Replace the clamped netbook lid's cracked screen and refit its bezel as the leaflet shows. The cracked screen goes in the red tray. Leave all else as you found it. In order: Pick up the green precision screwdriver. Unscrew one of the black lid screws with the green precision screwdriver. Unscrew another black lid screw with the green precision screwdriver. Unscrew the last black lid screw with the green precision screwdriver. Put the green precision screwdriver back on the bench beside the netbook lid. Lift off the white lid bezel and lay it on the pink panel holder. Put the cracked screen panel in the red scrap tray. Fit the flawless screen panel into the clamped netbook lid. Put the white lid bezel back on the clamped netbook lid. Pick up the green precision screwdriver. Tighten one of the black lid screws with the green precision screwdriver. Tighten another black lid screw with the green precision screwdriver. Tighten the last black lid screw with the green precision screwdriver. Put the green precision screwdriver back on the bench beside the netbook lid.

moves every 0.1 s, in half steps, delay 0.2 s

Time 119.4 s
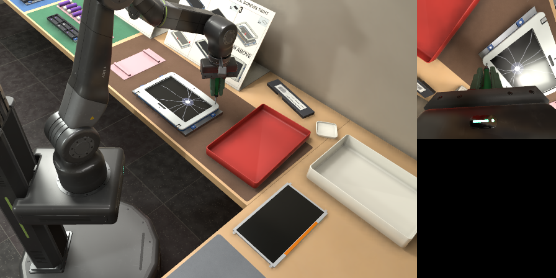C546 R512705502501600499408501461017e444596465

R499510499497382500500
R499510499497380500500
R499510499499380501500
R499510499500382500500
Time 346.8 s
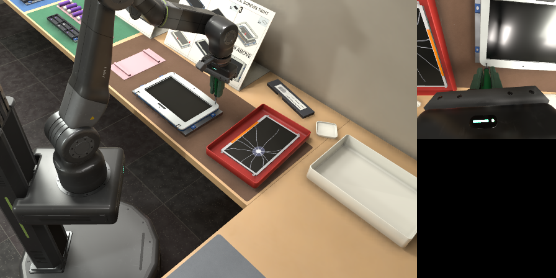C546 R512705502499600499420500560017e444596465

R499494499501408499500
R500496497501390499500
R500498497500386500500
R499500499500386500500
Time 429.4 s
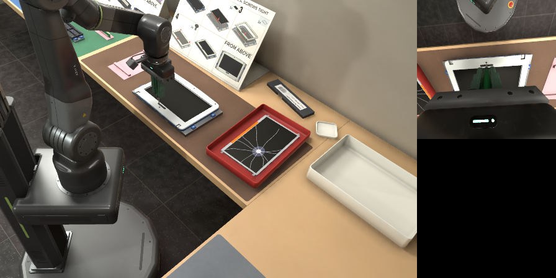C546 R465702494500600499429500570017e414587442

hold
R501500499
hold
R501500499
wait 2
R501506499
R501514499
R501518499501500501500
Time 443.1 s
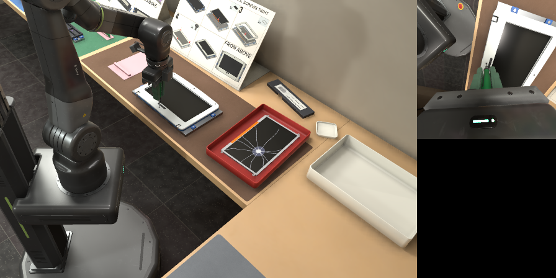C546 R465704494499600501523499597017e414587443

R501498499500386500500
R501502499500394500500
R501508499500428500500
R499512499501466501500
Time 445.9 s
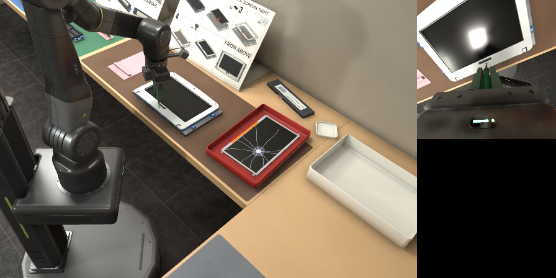C546 R465705494501600500531500405017e415587443

R503512500501620499500
R501512499500618500500
R501512499500618500500
R501512499501620499500
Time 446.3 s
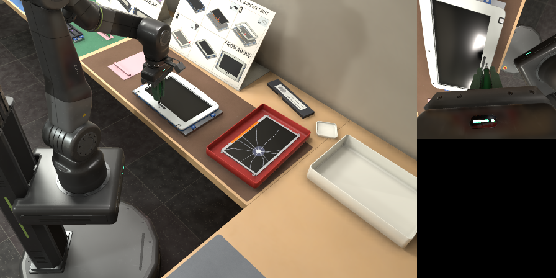C546 R465705494501600499436500423017e415587444

R501512499501620499500
R501512499500618500500
R501512499500610500500
R501512499500570500500
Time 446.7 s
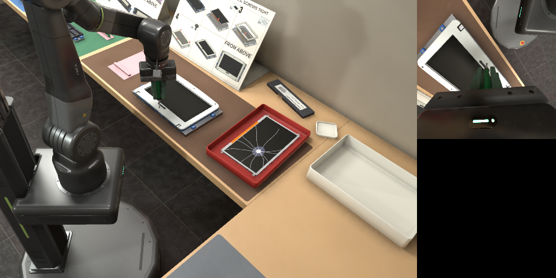C546 R465705493500600499400500502017e415587444

hold
R501512499500506500500
hold
hold
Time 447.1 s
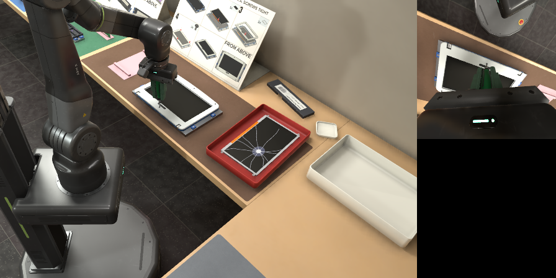C546 R465705493499600499405500532017e415587444

R500504500499496499500
R501496499499484499500
R501496499501444499500
R500496500501406499500
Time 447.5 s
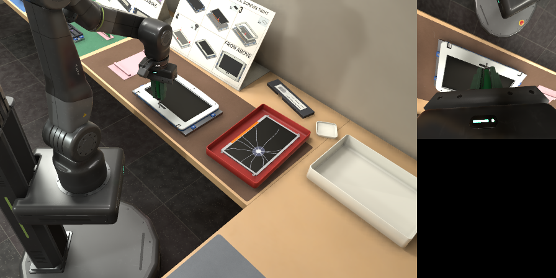C546 R465705493500600499404500528017e415587444

R500498500500390500500
R500500500500388500500
R501500499500388500500
R501500499500386500500
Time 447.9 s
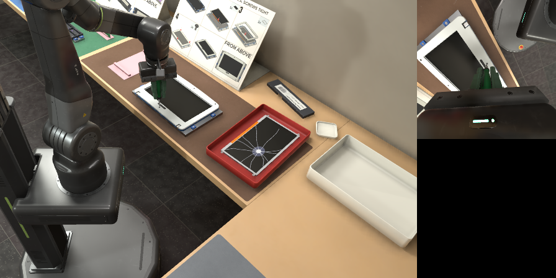C546 R465704494501600500414501450017e414587443

R500500500500386500500
R500500500499386499500
R499500499499386499500
R499500499500386500500
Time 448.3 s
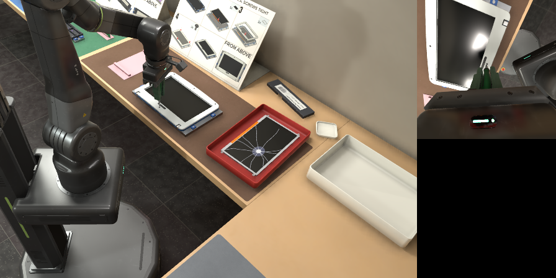C546 R465704494502600500484501401017e414587442

R500500500500386500500
R500500500500388500500
R497500500500388500500
R499500499499386499500
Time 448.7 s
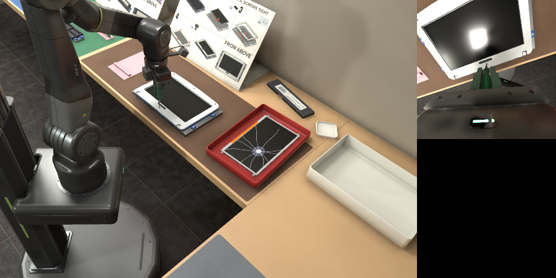C546 R465704494501600501557500418017e414587442

R499500499499386499500
R499500499500386500500
R499500499500386500500
R501500499500386500500
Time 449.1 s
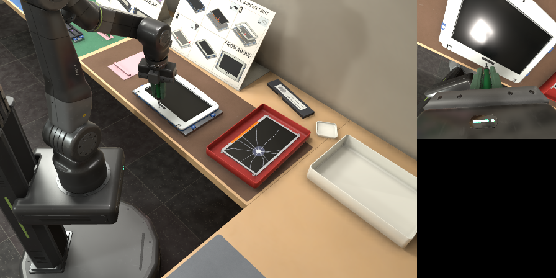C546 R465704494500600502600500502017e414587442

R501498499500386500500
R500498497501388499500
R499500499501388499500
R499500499500386500500
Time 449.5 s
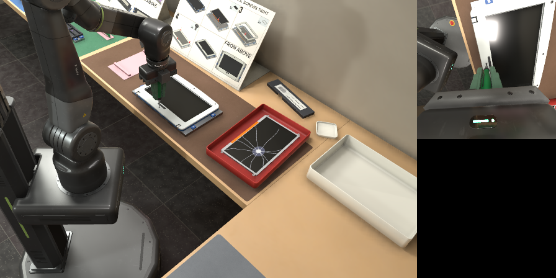C546 R465704494499600501562500578017e414587442

R501500499500386500500
R501498499501386499500
R501498499501386499500
R500500497500394500500
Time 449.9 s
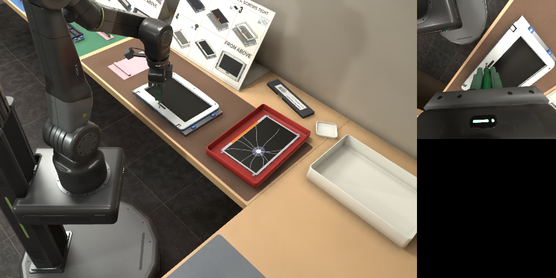C546 R465704494498600500490500600017e415587443

R501508499500428500500
R500514500500464500500
R499512499
R499512499500498500500
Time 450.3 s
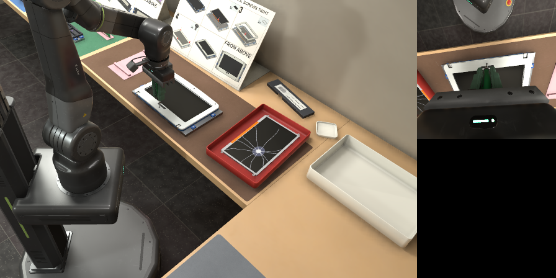C546 R465705493499600499431500573017e415587444

hold
hold
R500512500500550500500
R500512500501600501500
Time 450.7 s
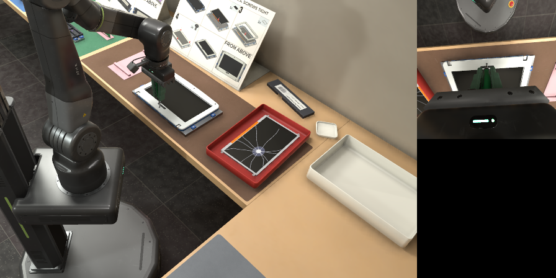C546 R465705493499600499429500570017e415587444

R500512500501616501500
R500512500500620500500
R500512500500620500500
R500512500501618501500
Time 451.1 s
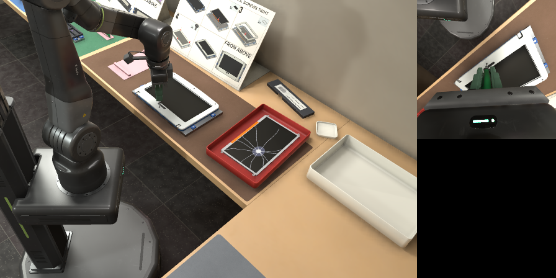C546 R465705493499600500503500600017e415587443

R500512500501618501500
R501512501501620501500
R501512501500620500500
R501512501500618500500
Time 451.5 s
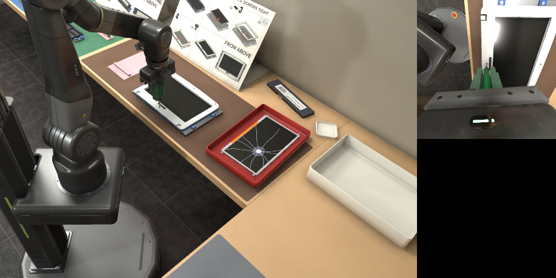C546 R465705494499600502580500560017e415587443

R501512501501618501500
R501512501503620500500
R501512501503620500500
R503512500501618501500
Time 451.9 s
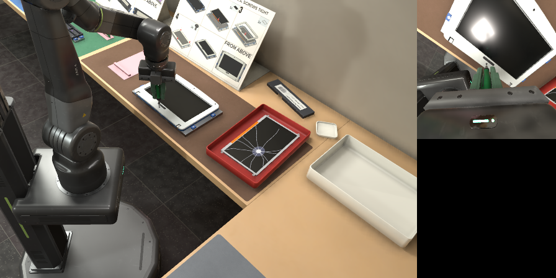C546 R465705494501600501597500475017e414587443

R503512500501618501500
R503512500500620500500
R503512500500620500500
R503512500501618499500
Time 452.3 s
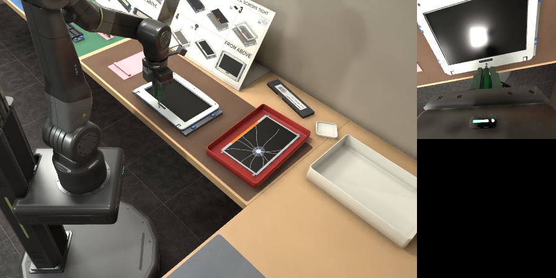C546 R465705494501600501551500414017e415587443

R501512499501618499500
R501512499500620500500
R501512499500620500500
R501512499500618500500
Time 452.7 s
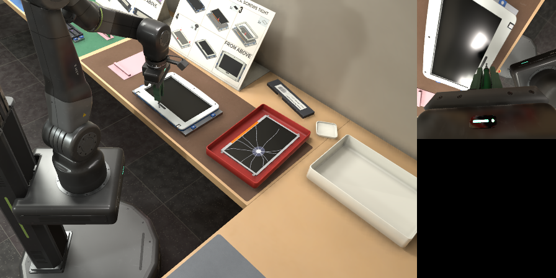C546 R465705494501600500455500411017e415587443

R501512499500618500500
R501512499500620500500
R501512499500620500500
R499512499500610500500
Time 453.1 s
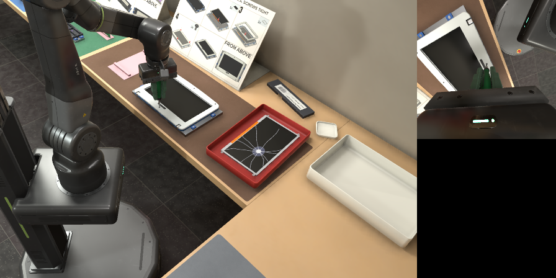C546 R465705493500600499402500480017e415587444

R500512500500570500500
hold
R501512499500506500500
hold
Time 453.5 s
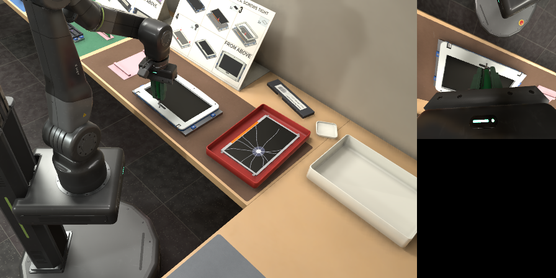C546 R465705493499600499405500531017e415587444

R500510500
R500504500499496499500
R501496499500484500500
R501496499501444499500
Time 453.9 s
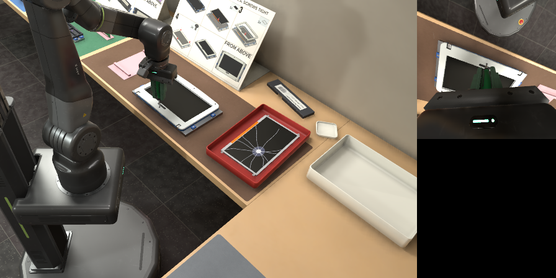C546 R465705493500600499405500530017e415587444

R500498500501406499500
R500498500500390500500
R501498499500388500500
R500500500500386500500
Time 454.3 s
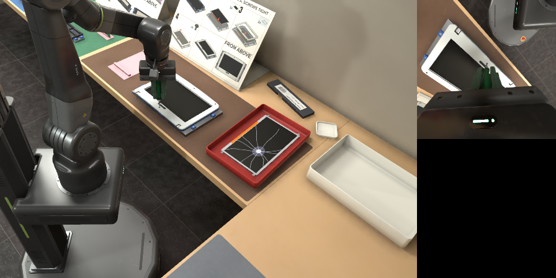C546 R465704494501600499405500469017e414587443

R500500500500386500500
R500500500499386499500
R500500500499386499500
R499500499500388500500
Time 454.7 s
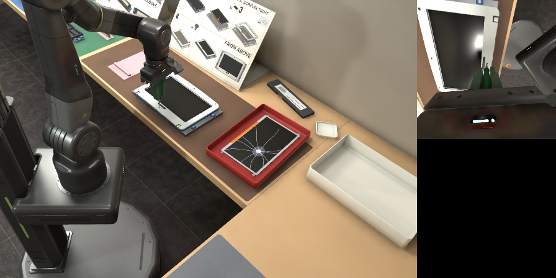C546 R465704494501600500463501407017e414587443

R499500499500388500500
R500500500500386500500
R500500500500386500500
R499500499500386500500
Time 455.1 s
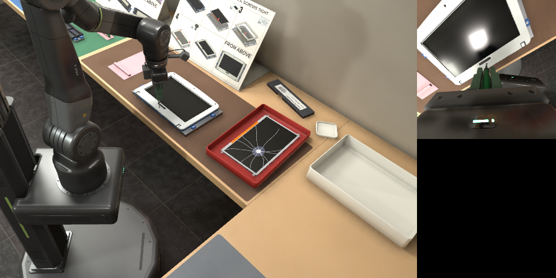C546 R465704494501600501548500412017e414587442

R499500499499386499500
R499500499499386499500
R499500499500386500500
R499500499500388500500
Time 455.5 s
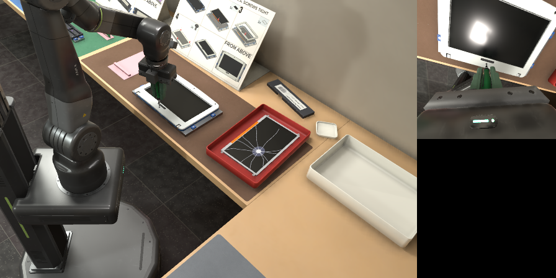C546 R465704494501600501598500481017e414587442

R500500497500388500500
R501498499500386500500
R501498499501386499500
R499500499501386499500
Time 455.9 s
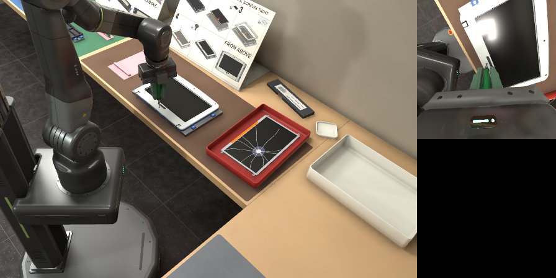C546 R465704494499600501578500563017e414587443

R499500499500386500500
R501500499500386500500
R501500499501388499500
R500498497501388499500
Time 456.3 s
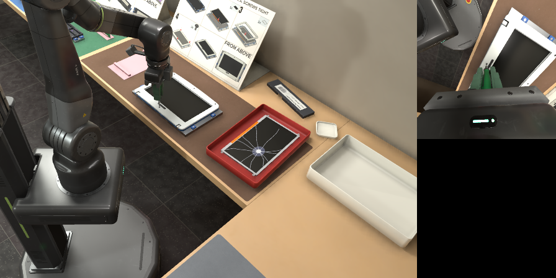C546 R465704494498600500512500599017e415587443

R500500497499392499500
R501508499500426500500
R500514500500466500500
R500512500500488500500
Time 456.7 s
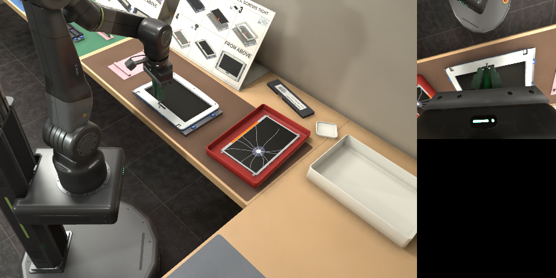C546 R465705493499600499436500577017e415587443

hold
hold
hold
hold
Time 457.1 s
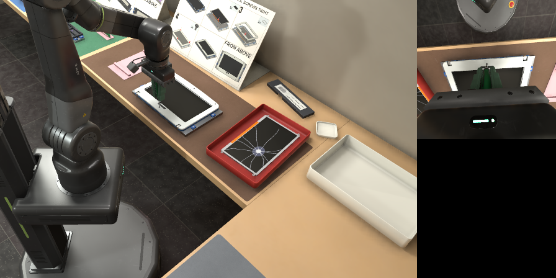C546 R465705493499600499429500570017e415587444

hold
R500512500500510500500
R500512500501550501500
R500512500501594501500
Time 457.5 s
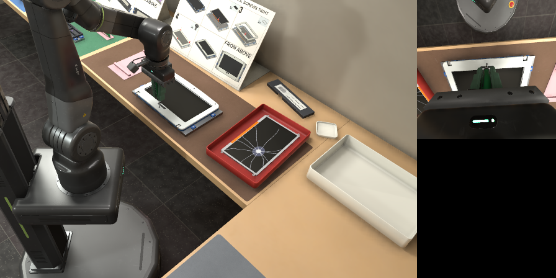C546 R465705493499600499431500572017e415587444

R500512500500616500500
R500512500500620500500
R500512500500618500500
R500512500501618501500
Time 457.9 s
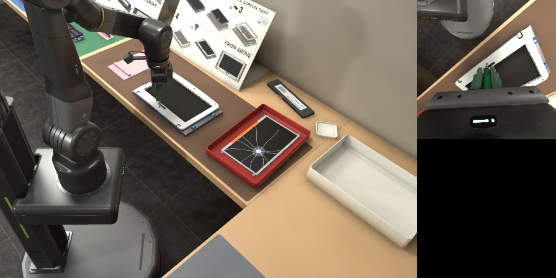C546 R465705493499600500503500600017e415587443

R500512500501620501500
R501512501500620500500
R501512501500618500500
R501512501501618501500
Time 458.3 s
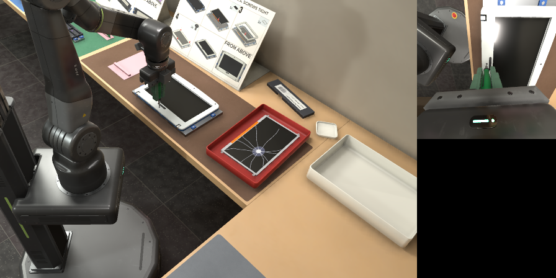C546 R465705494499600501580500560017e415587443

R501512501501620501500
R501512501500620500500
R503512500500618500500
R503512500503618500500
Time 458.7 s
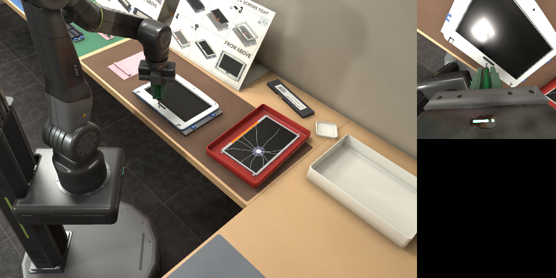C546 R465705494500600501597500475017e415587443

R503512500501620499500
R503512500500620500500
R501512499500618500500
R501512499501618499500
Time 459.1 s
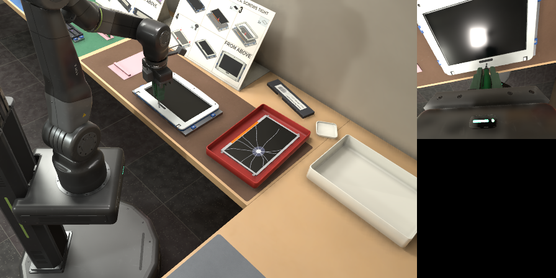C546 R465705494501600500541500409017e415587443

R501512499501620499500
R501512499501620501500
R501512499501618501500
R501512499500618500500
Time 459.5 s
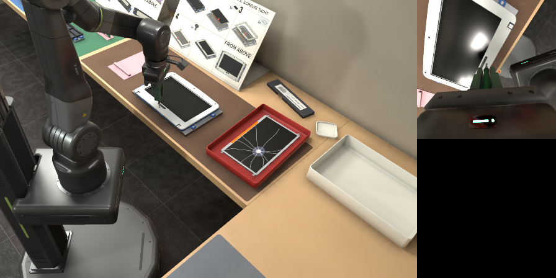C546 R465705494501600500465500406017e415587443

R501512499500620500500
R500512497500620500500
R499512499500618500500
R499510499500610500500
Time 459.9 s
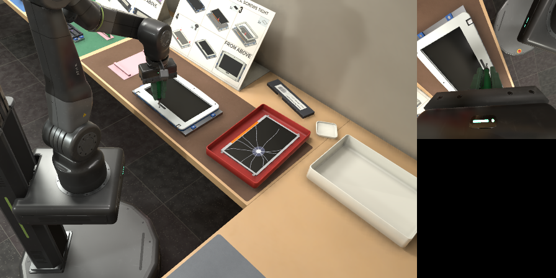C546 R465705493500600499402500480017e415587444

R500510500500570500500
R500510500500526500500
hold
hold
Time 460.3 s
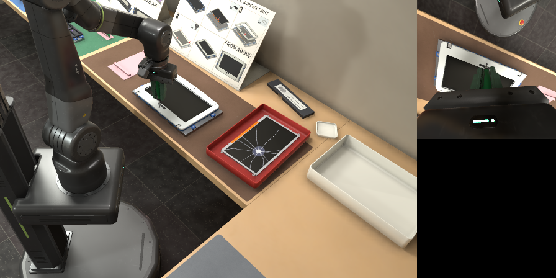C546 R465705493500600499405500532017e415587444

R501504499500496500500
R501496499500484500500
R500496500500446500500
R500498500500406500500
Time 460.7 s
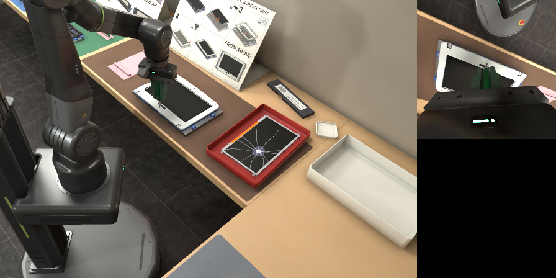C546 R465705493500600499403500526017e415587443

R500500500500390500500
R500498500500386500500
R500498500500386500500
R501500499500386500500
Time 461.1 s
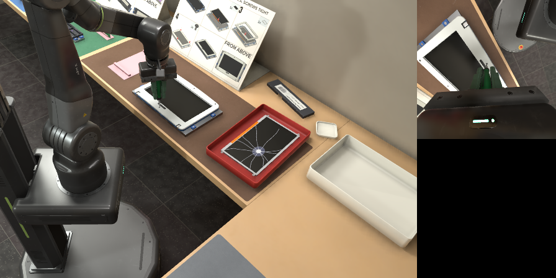C546 R465704494501600499414500449017e415587443

R501500499500386500500
R500500500500388500500
R499500499500388500500
R499500499500386500500
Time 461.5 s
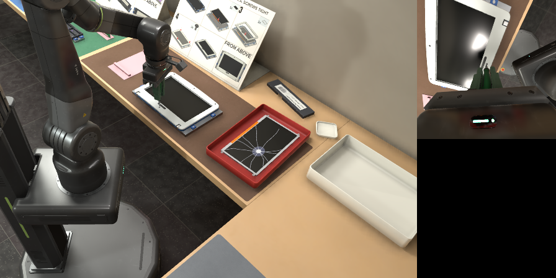C546 R465704494501600500484500401017e414587443

R500500500500386500500
R500500500500386500500
R499500499500386500500
R499500499501386499500
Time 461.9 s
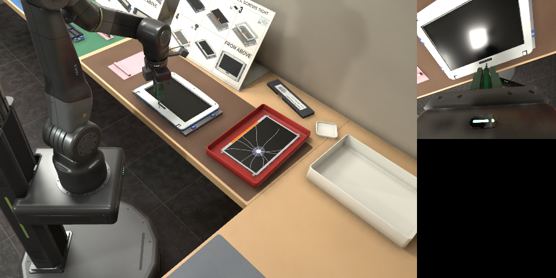C546 R465704494501600501566500425017e414587442

R499500499501388499500
R499500499499388499500
R500500500499386499500
R500500500500386500500
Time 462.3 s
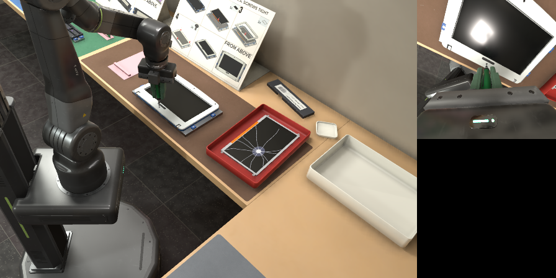C546 R465704494500600502600500502017e414587442

R500498497500386500500
R500498497501386499500
R500500497501386499500
R500500497499386499500
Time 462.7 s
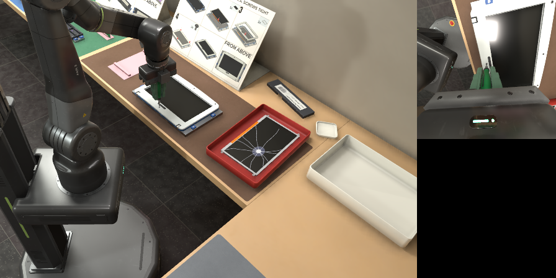C546 R465704494499600501562500578017e414587443

R501500499499388499500
R500498500500388500500
R501498499500386500500
R501500499501392499500
